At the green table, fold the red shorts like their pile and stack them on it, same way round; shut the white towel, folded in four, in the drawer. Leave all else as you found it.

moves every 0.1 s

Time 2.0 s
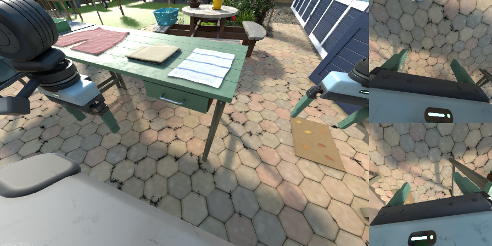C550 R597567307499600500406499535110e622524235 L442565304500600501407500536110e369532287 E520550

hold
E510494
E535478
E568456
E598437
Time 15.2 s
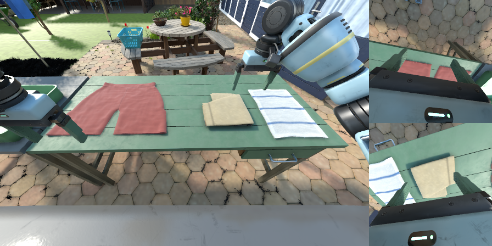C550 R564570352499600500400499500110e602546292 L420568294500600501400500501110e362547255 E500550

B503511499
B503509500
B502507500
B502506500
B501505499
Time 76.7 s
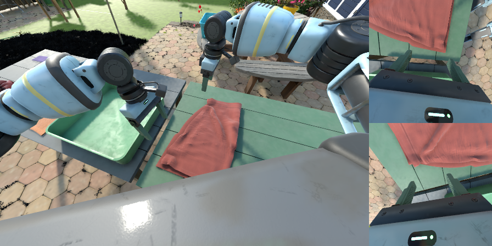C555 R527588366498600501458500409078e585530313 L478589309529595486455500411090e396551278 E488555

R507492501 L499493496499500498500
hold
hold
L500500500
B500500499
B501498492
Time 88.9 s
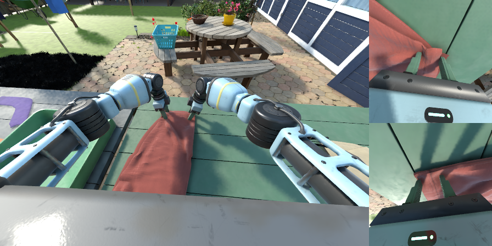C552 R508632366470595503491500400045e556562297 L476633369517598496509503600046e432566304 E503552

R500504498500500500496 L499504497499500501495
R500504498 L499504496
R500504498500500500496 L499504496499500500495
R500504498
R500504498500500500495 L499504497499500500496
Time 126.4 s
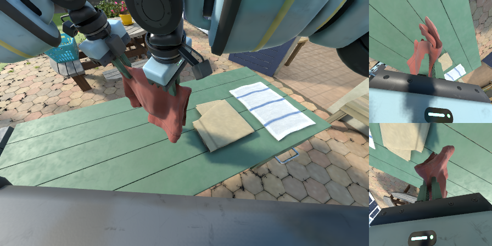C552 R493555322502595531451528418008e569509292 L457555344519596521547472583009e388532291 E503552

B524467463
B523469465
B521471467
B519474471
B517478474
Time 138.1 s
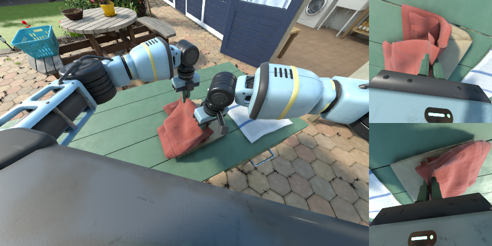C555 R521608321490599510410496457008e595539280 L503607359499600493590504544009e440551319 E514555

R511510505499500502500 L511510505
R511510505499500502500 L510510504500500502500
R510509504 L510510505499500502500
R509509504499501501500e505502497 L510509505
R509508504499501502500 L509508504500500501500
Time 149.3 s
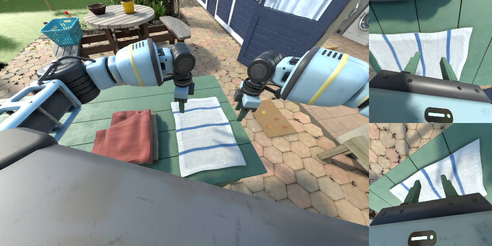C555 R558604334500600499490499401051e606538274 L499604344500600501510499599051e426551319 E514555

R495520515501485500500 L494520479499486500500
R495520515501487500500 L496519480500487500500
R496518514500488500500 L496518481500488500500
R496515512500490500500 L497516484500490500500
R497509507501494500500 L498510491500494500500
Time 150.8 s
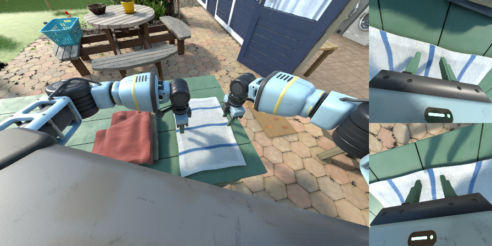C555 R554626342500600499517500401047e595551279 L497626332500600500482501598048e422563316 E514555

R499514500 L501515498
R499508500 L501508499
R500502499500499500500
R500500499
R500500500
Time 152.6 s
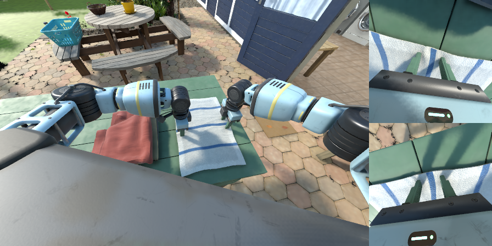C555 R554632342500600500518500402046e594554280 L498632332500600500482500598046e423566315 E514555

hold
R500503499500500500496 L500502500500500500496
hold
L500503500
hold
R501503500499500500496 L500503500499500500496
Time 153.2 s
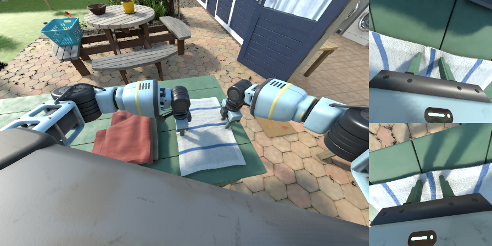C555 R554632342500600500518500402042e594554279 L498632331500600500482500598042e423566315 E514555

hold
R500504500500500500495 L500503500500500500495
hold
R501503500500500500496 L499503500500500500496
hold
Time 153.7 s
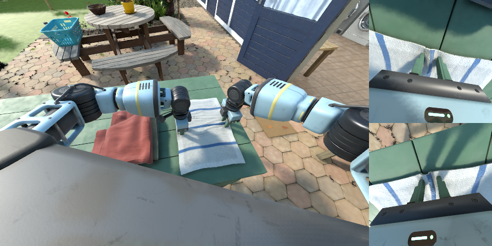C555 R554632342500600500518500402030e594554280 L498632331500600500483500598030e423566315 E514555

R501504500499500500497 L500503500499499501497
hold
R500503500500501499497 L500503500500500500497
hold
R501504499500500500496 L499503500500500500496
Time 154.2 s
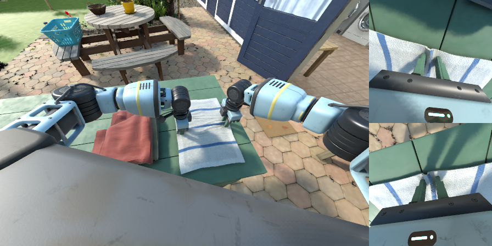C555 R554632342500600500517500401025e594554280 L498632331500600500482500598025e423566315 E514555

hold
R501503500499500500496 L499503500499500500495
hold
R501504500500500500495 L499503500500500500496
hold
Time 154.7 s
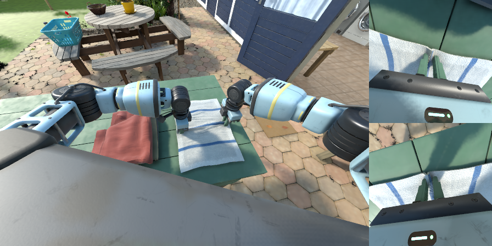C555 R554632342500600500517500402014e594555280 L498632331500600500482500598014e423566315 E514555

R501504499500500500496 L499504500500500501495
hold
R501504499499500500497 L499503500499500500500
hold
R501504499499500499497 L499503500500500500497
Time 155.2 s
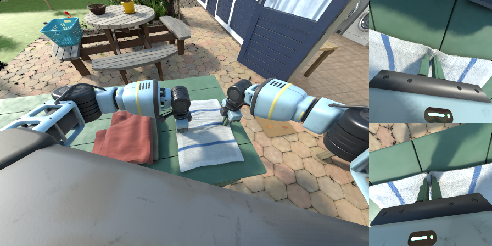C555 R554632342500600500517500402008e594555279 L498632331500600500482500598009e423566315 E514555

L499503500500500500505
L499504501500500500490
R501504499500500500500
L499503500
R501504499499500500490
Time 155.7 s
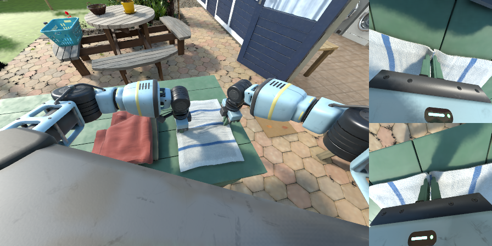C555 R554632342500600500518500402006e594555280 L498632331500600500482500598005e422566315 E514555

hold
hold
hold
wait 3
R501497499 L499496500
R501490499 L499489500
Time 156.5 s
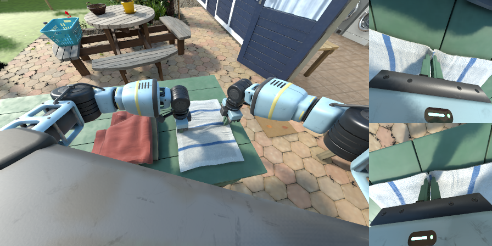C555 R554631341500600499518499402005e594554279 L497631331500600500482500598005e422566315 E514555

R501485500 L500485501
R500483500 L500483500500500501500
R500482500 L500482500
R500481500 L500481500
R500481500 L500481500
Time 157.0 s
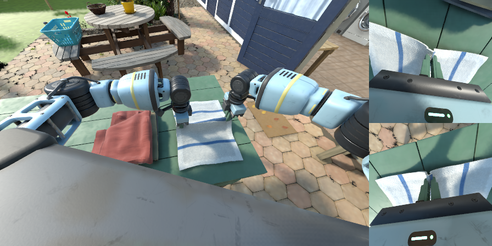C555 R554621341500600499518499402005e596550279 L497621331500600500482500598005e422562316 E514555

R500480500 L500481500
R500479500e503486499 L500479500
R500478500 L500478500
R500478500 L500478500
R500478501 L499478500
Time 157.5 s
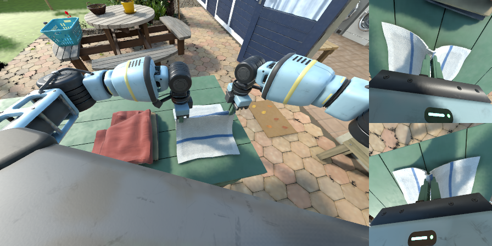C555 R554609341500600499518499402005e598543279 L498609331500600500482500598005e422557317 E514555

R500476500500501500500 L500476500
R500474500 L500474500499501501500e501484503
R501471500500501500500 L500472500
R501469499500502500500 L500469501500501500500
R501469498e502482498 L501468501500502500500
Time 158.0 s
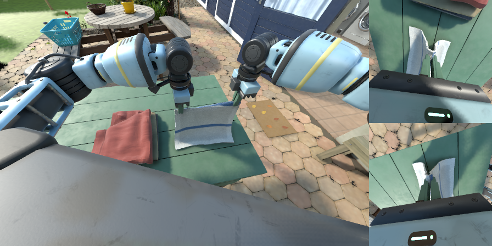C555 R554593341500600500516500401005e599536278 L497593331499600500484500599005e422549318 E514555

R501469498500502500500e501482498 L500469501500502500500
R501471498e501484497 L500471501500502500500
R501475497500502500500 L501475502500502500500
R502483496500503499500 L501483502500503500500e503487501
R502488496500505500500 L501489502500505500500e500486500
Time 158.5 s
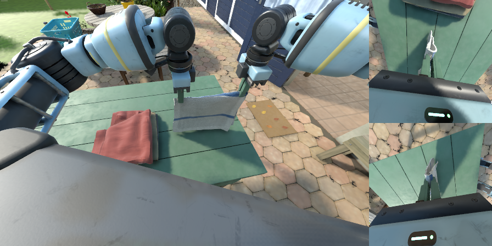C555 R555580339500600500511500401005e600528277 L498580332499600500489500599005e423541319 E514555

R501492494500508500500 L502492503500508500500e501486500
R502494492500511500500 L503494504500511500500e503490500
R502496489500513500500 L504496506500513500500
R502495487500513500500 L505495508500513500500
R503497485500513500500 L506496508500512500500
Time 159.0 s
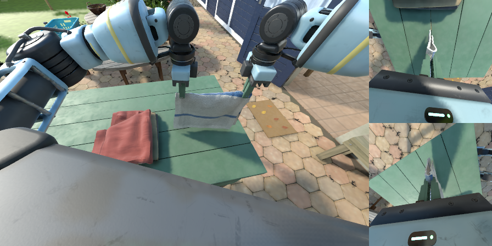C555 R556577334500600500490500401005e604526274 L500577335499600500510501599005e426537319 E514555

R503497485500512500500 L507497508500512500500
R502498490500507500500 L504498506500508500500
L501499502
hold
hold
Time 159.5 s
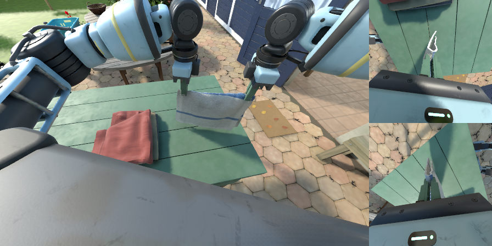C555 R556576330501600500481500402005e607525271 L501576337499600500519500598005e428536319 E514555

hold
hold
hold
R501498492500506501500 L504498504500506499500
R502495483500512501500 L509496509501511499500
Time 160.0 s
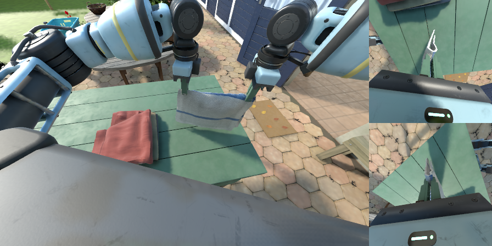C555 R557575328500600500475500403005e608525271 L503576338500600500525500597005e429536319 E514555

R503495480500513500500 L511496510501513499500
R503497479500513500500e511492489 L511497510500513500500
R503498480499513501500 L511498509500513500500
R503498481499513500500 L510499508500512500500
R503499482500513500500 L511500507500512500500
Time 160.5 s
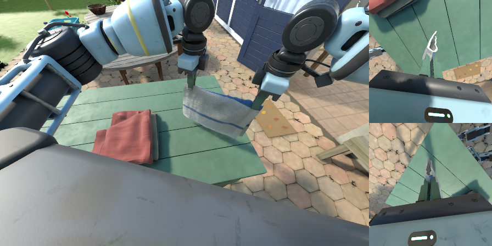C555 R558574317500600500452500412005e614522265 L509574343500600500547500588005e436535320 E514555

R502499483500512500500 L511499506501513499500
R501500484499512500500 L512499504501513499500
R500500485499513500500 L512500503500512500500
R500500486500512500500 L512500503500512500500
R500500487500512500500 L512500502500512500500
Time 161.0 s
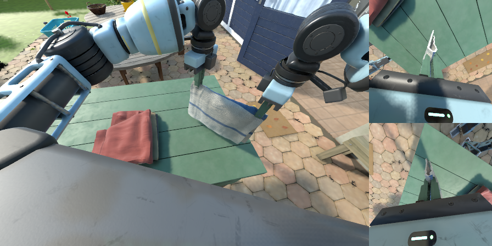C555 R559574309500600500433500425005e619522260 L515574346500600500566500575005e443535320 E514555

R500500487500512501500 L512500502500512500500
R499500487500511501500 L513500501500511500500
R498500487500511500500 L514500501500511500500e513496498
R498500488500511500500e502495495 L514501501500511500500e514496498
R497501488499511500500 L513500500500511499500e513498498
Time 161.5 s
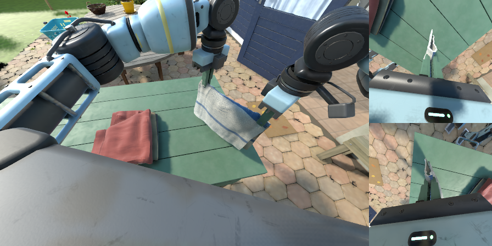C555 R558573301500600500419500441005e621520257 L523574346500600500581500559005e451533318 E514555

R497500488499511500500 L513500500501511499500
R497501488500510500500 L514501500501510500500
R497501489500510500500 L514502499500510500500
R497501490500510500500 L514501499500510500500
R496501490500509500500 L513501499500509500500
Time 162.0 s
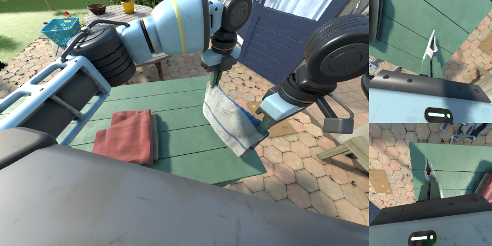C555 R556575295500600500409500458005e622519255 L530575346500600500590500543005e459533317 E514555

R496501490500509500500 L513501499500509500500
R497501491500509500500 L513501498500509500500
R497501491500508500500 L513501498500508500500
R496501491500508500500 L513501499500508500500
R496501492500508500500 L512501498500508499500
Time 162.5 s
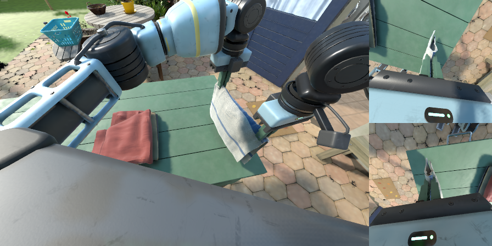C555 R554575290500600500404500473004e623519254 L537575345500600500596500528005e467533314 E514555

R496501493500507500500 L512501498501508499500
R496501493500507501500 L512502498501507500500
R497502493500507501500 L510502498500506500500
R499501496 L506501498500504500500
hold
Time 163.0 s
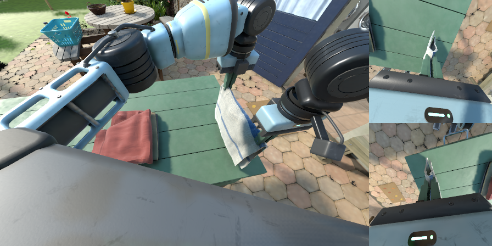C555 R553576288499600501402499483004e623518254 L542576343500600500598500518005e472534312 E514555

hold
hold
hold
hold
hold
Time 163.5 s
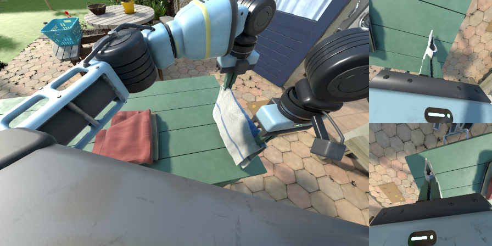C555 R553576288499600500402499482004e623518254 L542576344500600500598500518005e472534312 E514555

hold
hold
hold
hold
hold
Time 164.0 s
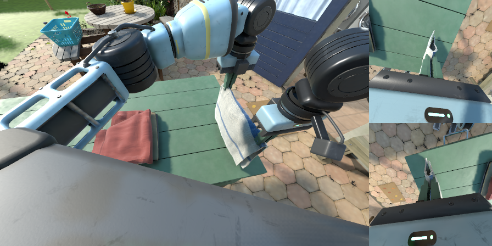C555 R553576288499600500402499482004e623518254 L542576344500600500598500518005e472534312 E514555

hold
hold
hold
hold
hold
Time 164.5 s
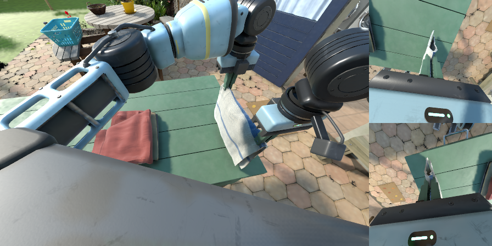C555 R553576288499600500402499482004e623518254 L542576344500600500598500518005e472534312 E514555

hold
hold
hold
hold
hold
R502505500 L503505501
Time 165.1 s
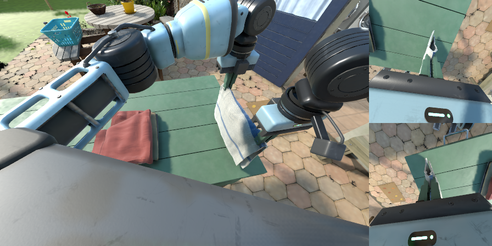C555 R553576288499600500402499482004e623518254 L542576344500600500598500518005e472534312 E514555

R504510500 L505510501
R505512500499500499500 L505512501
R503512500e500502501 L503511501499500500500
R501513500 L502512500
R500512500 L500513500
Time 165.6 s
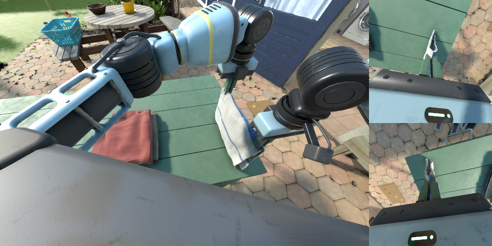C555 R554582288500600500402500482004e624521254 L544582344500600499598500518005e475537311 E514555

R498512499500500499500 L498512500501501499500
R495512499 L495512499e488504506
R491512499501501498500 L491512498500500499500
R489512498 L488512498500500498500
R486512497500500499500 L485512497
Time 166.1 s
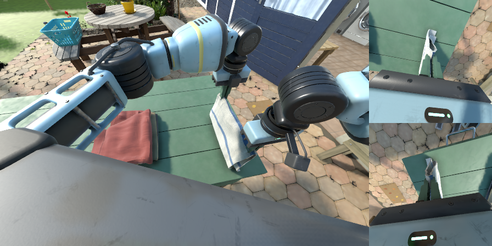C555 R551588287503600500402503483004e621523258 L541589343502600500598498518005e468540314 E514555

R484513497500500499500 L484513497500500499500
R484512497500500498500 L484513497500500498500
R484513497500500498500 L484513497
R485513497501500498500e483501515 L485513497500501498500
R486514498501500498500 L485515497500500498500
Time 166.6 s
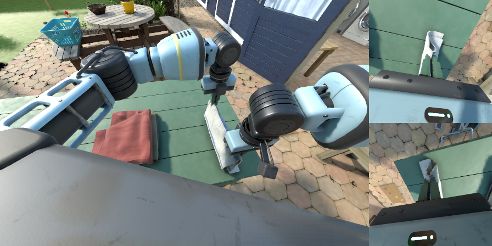C555 R542596285506600501402506482004e612525267 L532596342505600501598495517005e455545318 E514555

R487514497500500498500 L486514498500500498500
R487515497500500498500 L486515497500500498500
R486514498501501498500 L486514497500500498500
R486515497501501498500 L486515497500500497500
R486515497500500498500 L486515497501501497500
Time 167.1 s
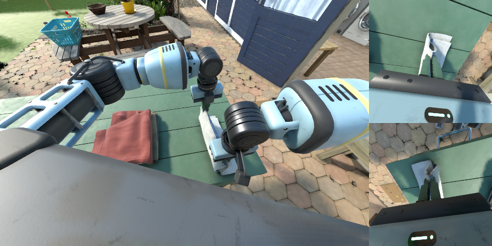C555 R534604284510599502402510483004e603529275 L524605340510600501598490518005e444551319 E514555

R486514497500500498500 L486514497501501498500
R486514497501500497500 L485514497500500498500
R486513498501500497500 L486513497500500497500
R485513497500500497500e478505511 L485513497500500497500e480505499
R486513497501500497500e478505510 L485513498501500497500
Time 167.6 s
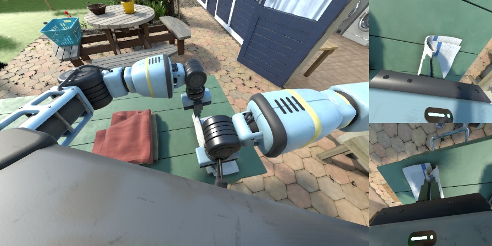C555 R526612282515599502403515483004e592533281 L516612339514599502597486517005e433556319 E514555

R486512498501500498500e479506508 L486512498501500497500
R486512498500500498500 L486512497500500497500
R486512498501500497500 L486512497500500497500
R486511497501500497500 L486512497501500497500
R486510497501500497500 L486510498501500498500
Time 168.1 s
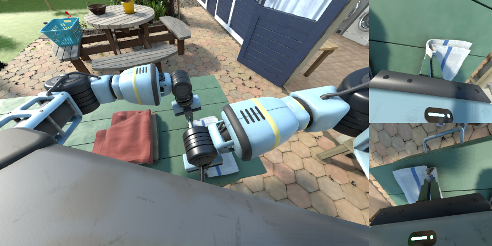C555 R518619281519598503403520483004e580538286 L508619337519598503597480517005e422560317 E514555

R487510498500500497500 L487510498500500498500
R488510498500500498500 L488510498500500497500
R489510498501500498500 L489510498
R490510498501500498500 L489509498501500498500
R490510499501500497500 L490510498501500498500
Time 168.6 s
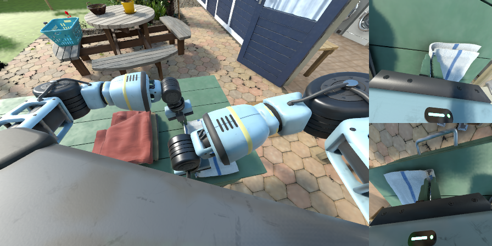C555 R512625280524597504404524483004e570542288 L501625337523597504596476517005e414563314 E514555

R491509499 L491509498500500498500
R492508498500500498500 L491509498500500498500
R492508498500500498500 L492509498500500498500
R493508499 L493507499500500498500
R496505499 L496504499
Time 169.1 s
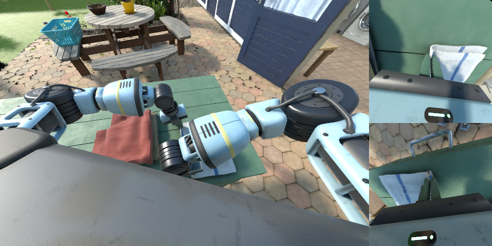C555 R507629279527596504405527483004e563546288 L497630336527596504595473517005e409565311 E514555

hold
hold
R500500500500499499500
hold
hold
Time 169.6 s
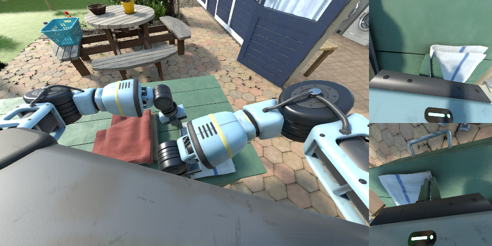C555 R507630279528596505406528483004e562547288 L496630335527596504595473517005e408565311 E514555

R499501500500501500510 L498500500501500500510
R498501500500501501520 L496500500502500500520
R496500499 L495500499
R495498499501500500514 L495499498500500499533
R494498499 L495498498
